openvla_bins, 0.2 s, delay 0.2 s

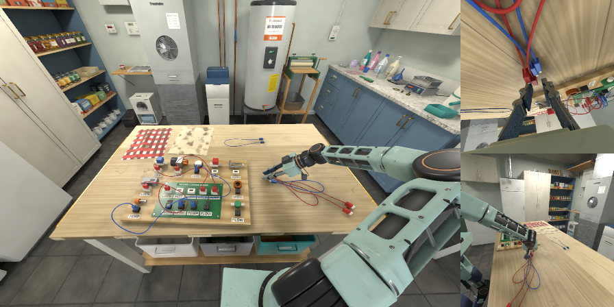R 194 114 823, -65 40 65, -30 64 -70, 25. Base. Camera 675, 0 -74 -68

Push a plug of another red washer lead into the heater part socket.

128 128 128 128 128 128 0 128 128 128
